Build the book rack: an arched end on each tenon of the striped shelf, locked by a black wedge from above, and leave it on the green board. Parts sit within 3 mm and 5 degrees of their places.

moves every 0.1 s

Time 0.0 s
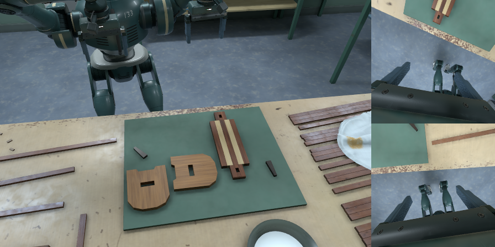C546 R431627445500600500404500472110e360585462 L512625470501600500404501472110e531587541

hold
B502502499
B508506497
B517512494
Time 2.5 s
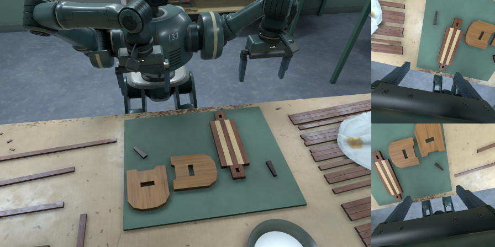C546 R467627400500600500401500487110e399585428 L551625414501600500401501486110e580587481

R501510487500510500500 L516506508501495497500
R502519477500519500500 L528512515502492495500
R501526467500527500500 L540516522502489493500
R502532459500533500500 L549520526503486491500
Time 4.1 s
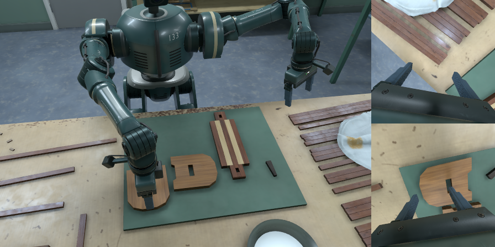C546 R469676347499600501483499599076e432621411 L595663435520598495420513441100e597613512

L474501478494507502500
L486500488496504501500e502504494
hold
hold
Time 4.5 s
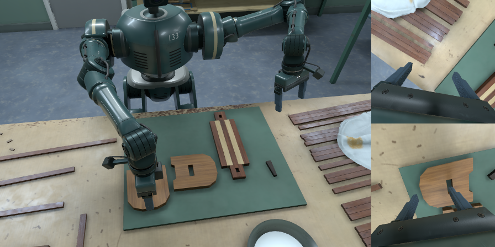C546 R469676347499600500483500598076e431621411 L588663429517598487416508446100e598614508

hold
hold
R499505501500501499500
R498510503
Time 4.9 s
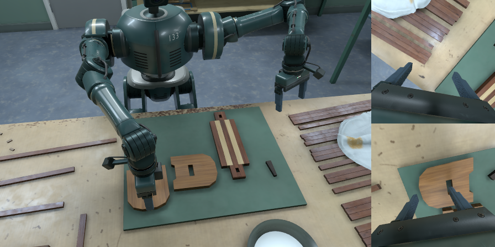C546 R468678347500600500483500599076e430620411 L588663429517598487416508446100e598614508

R498513502
R499513500
R500511500
R500508500
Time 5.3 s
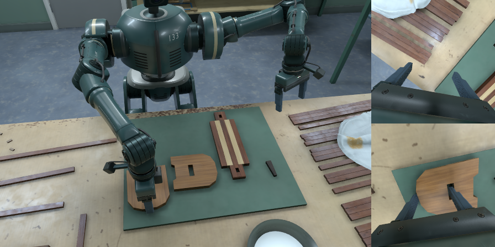C546 R468683347500600500483500599076e428621410 L588663429517598487416508446100e598614508

R500504500
hold
hold
R500499500499500500460
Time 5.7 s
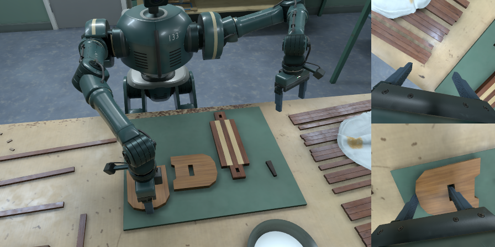C546 R468683347500600500483500599075e428622410 L588663429517598487416508446100e598614508

R500500500499500500460
R500500500500500500460
R500500500500500500490
R500499500500500500490 L499500499500501500500
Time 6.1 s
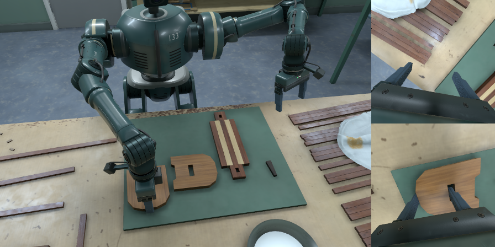C546 R468683347500600500483500599071e427621410 L588663429517598487416508446100e598614508

R500495500500500500490 L492500493498503500500
R500489501500499499500 L483501486496505500500
R500479507499497496500e481484500 L471503479493508500500
R498472513498494493500 L461504473491511500500
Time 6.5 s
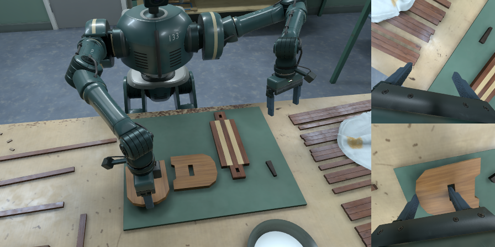C546 R468677349504600498480502598071e424618410 L578664422516596478411504454100e597610505

R497470521497491488500 L460504474491512500500
R497473528496488485500 L463504477491511499500
R497473535495486482500 L464504477491511499500
R497470543494482477500 L461505475491512499500
